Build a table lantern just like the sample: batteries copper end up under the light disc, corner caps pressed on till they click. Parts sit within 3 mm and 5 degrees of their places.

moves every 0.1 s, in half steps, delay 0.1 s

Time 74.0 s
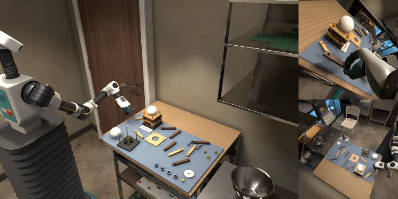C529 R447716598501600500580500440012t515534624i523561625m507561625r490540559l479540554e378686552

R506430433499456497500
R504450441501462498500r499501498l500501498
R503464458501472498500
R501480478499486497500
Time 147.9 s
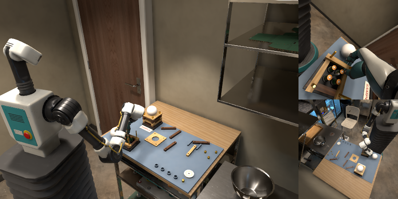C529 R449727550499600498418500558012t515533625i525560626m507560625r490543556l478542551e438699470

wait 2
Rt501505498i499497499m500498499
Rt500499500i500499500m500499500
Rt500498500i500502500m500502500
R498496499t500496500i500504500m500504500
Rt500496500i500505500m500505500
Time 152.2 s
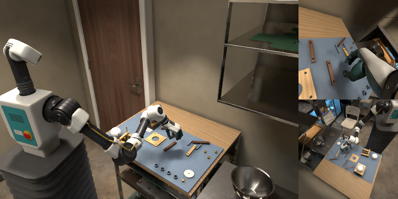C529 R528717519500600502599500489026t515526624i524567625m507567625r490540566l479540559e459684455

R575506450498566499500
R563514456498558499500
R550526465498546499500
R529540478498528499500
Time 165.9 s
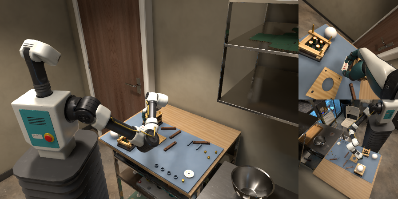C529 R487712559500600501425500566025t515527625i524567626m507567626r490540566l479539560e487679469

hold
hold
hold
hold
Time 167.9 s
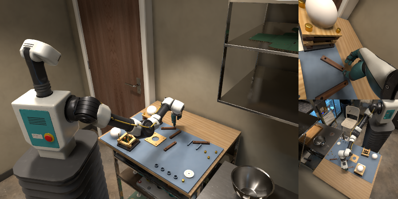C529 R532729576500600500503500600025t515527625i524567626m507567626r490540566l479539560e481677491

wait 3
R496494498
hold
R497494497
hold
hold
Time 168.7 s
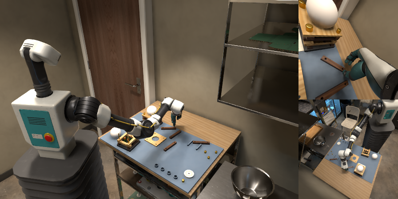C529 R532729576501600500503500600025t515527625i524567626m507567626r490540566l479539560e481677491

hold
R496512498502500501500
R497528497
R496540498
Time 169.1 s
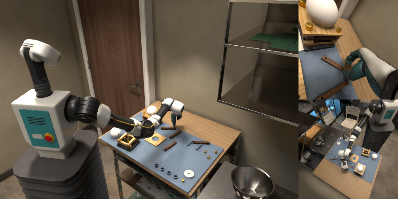C529 R532731576500600500503500600025t515527625i524567626m507567626r490540566l479539560e481677491

R498538499500500500500t500506500i500494500m500494500
R498526499
R497512497t500506500i500494500m500494500
Rt500506500i500494500m500494500
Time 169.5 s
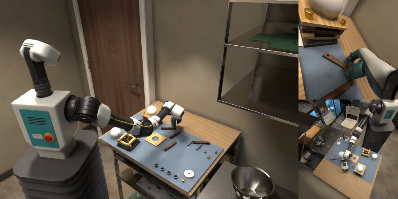C529 R532738576500600500503500600015t515532625i524562626m507562626r490540566l479539560e479678494

Rt500501500i500494500m500499500
Rt500505498i499497499m499497498
Rt501510496i499497498m499496497r500501498l500500498
Rt501513496i499497498m499495498r500500497
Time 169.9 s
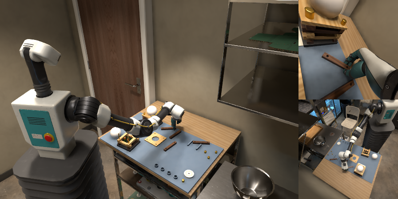C529 R532738576500600500503500600013t515532625i524559626m506560625r490540565l479539559e479678494

Ri499496498l501500497
R496492498i499494498r500500497
R496474498m500494498r500500497l501501497
R496448498t501510497
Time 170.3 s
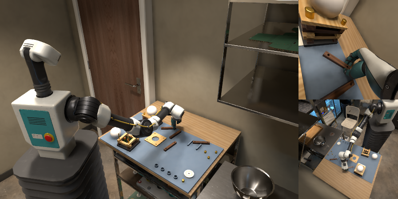C529 R532737576500600500503500600012t515533624i524560625m506560626r490540562l479539556e479678494

R496412498r500500497l500500498
R495386498l500500498
R488368497
R473372497r500501498l500501498
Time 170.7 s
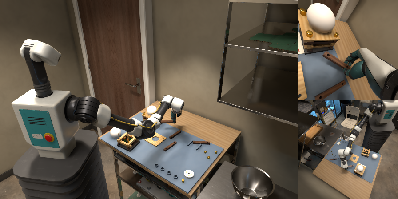C529 R532720576500600501503499600012t515533624i524560625m506560626r490540559l479540554e482677490

R439394499499504502500
R403422501501510503500
R375460501501512503500r499501499l500501499
R366486502501512503500
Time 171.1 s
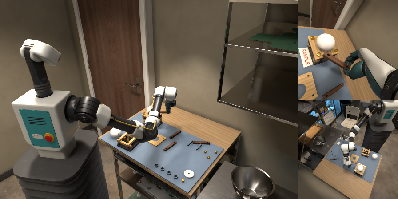C529 R519702576500600501507499600012t515533624i524560625m506560626r490541557l479541552e485676484

R361502502501512503500
R360506504501512503500r500501499
R363508503501512503500
R363506503499512502500
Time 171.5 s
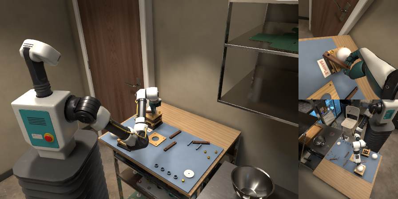C529 R493703577499600502515498599012t515533624i524560625m506560626r490542556l478541551e473689483

R368504503499512502500
R374504503500512500500
R399504501500510500500
R428502501500506500500
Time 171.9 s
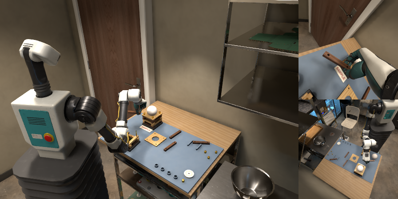C529 R468704577498600503524498597012t515533624i524560625m506560626r490542556l478541551e446700490

R463500499
hold
hold
hold
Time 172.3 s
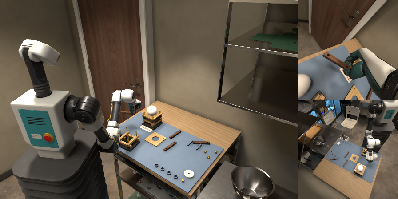C529 R461705577498600503525498597012t515533624i524560625m506560626r490542556l478541551e433702492

hold
hold
hold
R496498500
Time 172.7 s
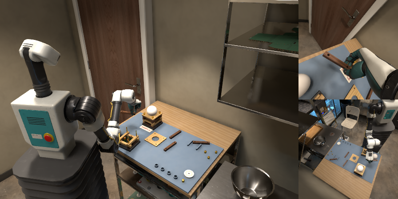C529 R461705578498600503525498597012t515533624i524560625m506560626r490542556l478541551e433702492

hold
hold
hold
B499502496
B496508484
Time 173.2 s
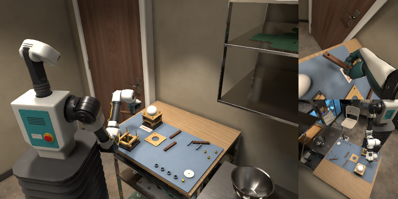C529 R461705578498600503525498597012t515533624i524560625m506560626r490542556l478541551e432702493

B493517467
B490525451
B488531439
B487534432
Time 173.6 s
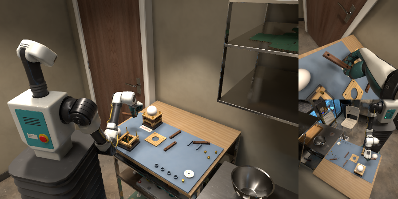C529 R464705569498600503533498594012t515533624i524560625m506560626r490542556l478541551e427702487

B487534432
B487531437
B489526448
B492519462
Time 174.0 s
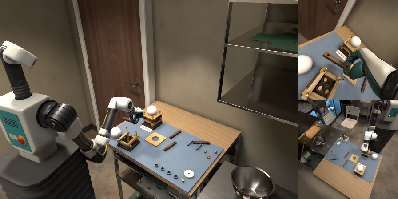C529 R466704548499600503551498586012t515533624i524560625m506560626r490542556l478541551e416702474

B496510479
hold
hold
hold
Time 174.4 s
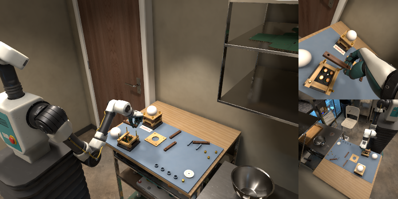C529 R466704540499600503557498582012t515533624i524560625m506560626r490542556l478541551e411702470

Rt500510497r500501499
hold
hold
hold
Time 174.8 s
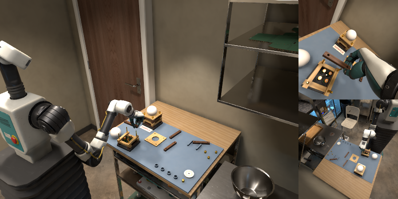C529 R467705541499600503557498582012t515533624i524559625m506560626r490543556l478541551e411702471

hold
hold
R499506502
R499514502
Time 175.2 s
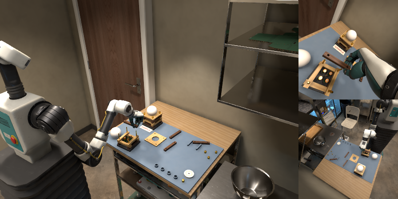C529 R467705541499600503557498582012t515533624i524559625m506560626r490543556l478541551e411702471

R497522501
R496520500
R496512500
hold
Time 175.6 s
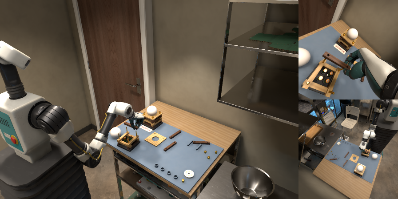C529 R467709541499600503557498582012t515533624i524559625m506560626r490543556l478541551e410702469

R498498499
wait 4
R498496499
hold
hold
hold
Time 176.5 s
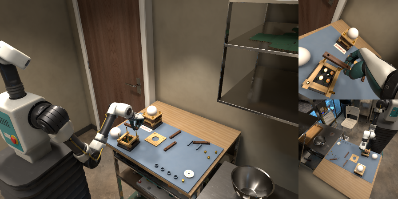C529 R467709541499600503557498582012t515533624i524559625m506560626r490543556l478541551e410703469

R497498501498500499500
R497500501497500497500
R497502501493500495500
R495504502492500494500
R495504502492502494500
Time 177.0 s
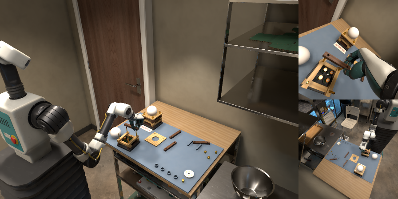C529 R468710541501600500557499582012t515533624i524559625m506560626r490543556l478541551e409702470

R495504502
R497504501497500497500
R497506501
R496510498
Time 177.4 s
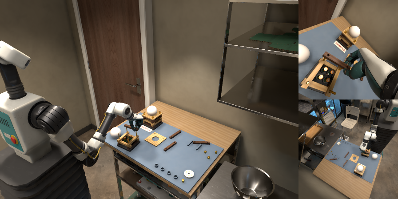C529 R467712541504600497557500582012t515533624i524559625m506560626r490543556l478541551e406702472

R496510498
R496510498
R497508501
R497508501
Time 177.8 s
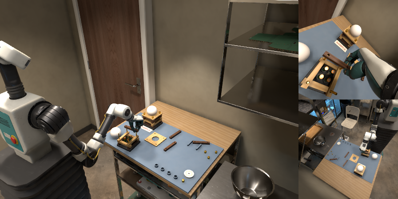C529 R467714541504600497557500582012t515533624i524559625m506560626r490543556l478541551e405703471

R497508501
R496510500
R497510501
R498508499
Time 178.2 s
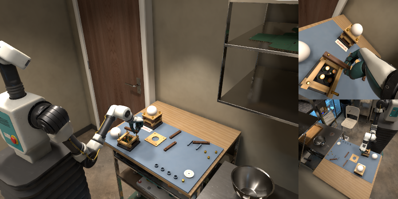C529 R467717541504600497557500582012t515533624i524559625m506560626r490543556l478541551e405703470

R498508499
R498508499
R497510501
R498508499
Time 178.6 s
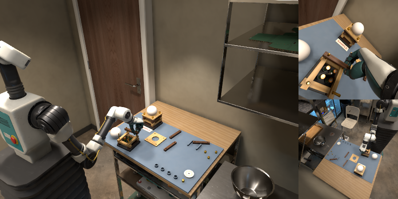C529 R467719541504600497557500582012t515533624i524559625m506560626r490543556l478541551e404703469

R496508498
R496508498
R497510501
R497510501
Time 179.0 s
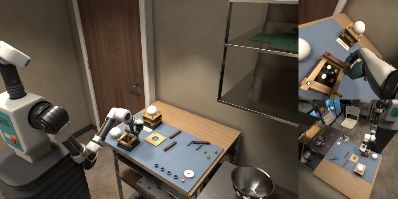C529 R467721541504600497557500582012t515533624i524559625m506560626r490543556l478541551e404704468

R498508499502500501500
R498506499
R499506497503500503500
R498504499
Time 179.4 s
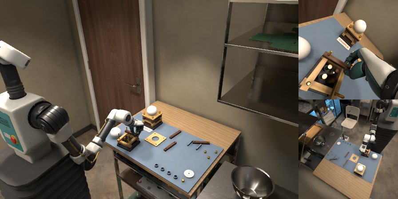C529 R467723541503600498557500582012t515533624i524559625m506560626r490543556l478541551e404704467

hold
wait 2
Rt500505499i499497499m500497499
R498496499t500499500i500499500m500499500
Rt500498500i500502500m500502500
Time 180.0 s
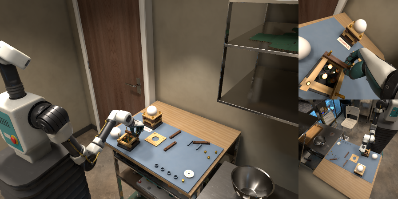C529 R467724541502600498557500582012t515533624i524559625m506560626r490543556l478541551e404704466

Rt500496500i500505500m500505500
Rt500496500
Rt500498500i500504500m500504500r500499501l500500501
Rr500498504
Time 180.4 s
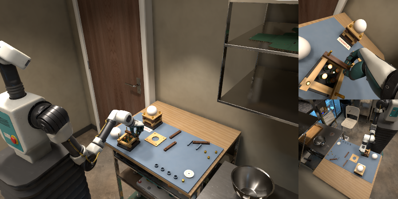C529 R467724541502600498557500582020t515529625i524564625m506564626r490543556l478541551e404704466

Rl500498505
Rr500499507l500499503
R497494501r500499505
R498482499r500499504l501498503
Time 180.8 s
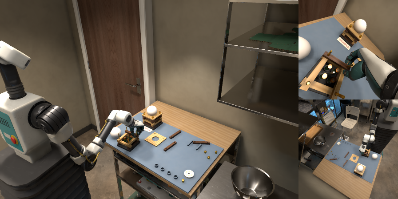C529 R467724541502600498557500582023t515528625i524565625m506566626r490541560l478540555e404704466

R498460499r500500502l501498503
R500438500r500500502l501499503
R504416500
R513424495500512500500t500499500i500501500m500501500r500500501
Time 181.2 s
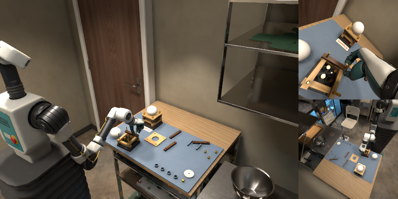C529 R467718541502600499557500582023t515528625i524565625m506566626r490540565l479538558e406703468

R525450489500530500500l500500501
R536484483502548501500
R546502479500558500500
R554510476500562500500
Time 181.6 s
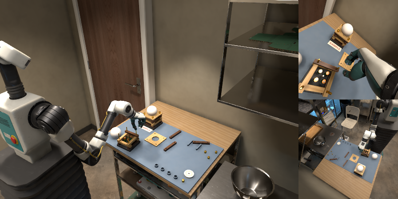C529 R472708539501600499571500571024t515527625i524566625m506567626r490540566l479538559e410701472

R557512475500564500500
R557514475500564500500
R555514474500564500500
R557514475500564500500
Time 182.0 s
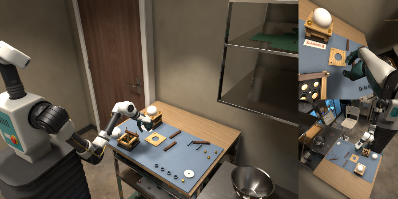C529 R483711534500600499593501536024t515527625i524566625m506567626r490540566l479538559e414700473

R557514475501564498500
R554514476501562498500
R555514474501562498500
R555512474500564500500
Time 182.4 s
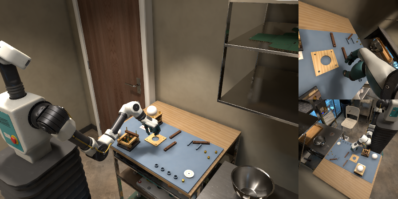C529 R495714529499600499600500493024t515527625i524566625m506567626r490540566l479538559e420696476

R555512474500564500500
R554512476500564500500
R553512475501564498500
R545518478501556498500
